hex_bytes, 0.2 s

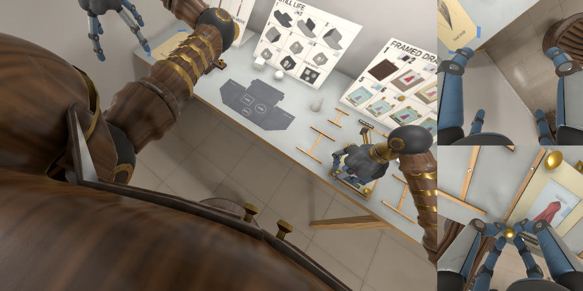R 500 701 216, 0 100 1, 56 1 -83, 30, tips 0 -25 178, 25 -1 179, 0 25 179, -26 0 179. L -359 425 643, 0 100 0, 89 0 -45, 195, tips 0 110 179, 110 0 179, 0 -110 179, -110 0 179. Base. Camera 742, 0 90 43, 100 0 0

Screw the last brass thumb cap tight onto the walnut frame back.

7F97EF7BE7F57F4739C4B8007818018748098027FF8747FE7918037FA800800800800800800000800800800800800800800800800800800800800800800
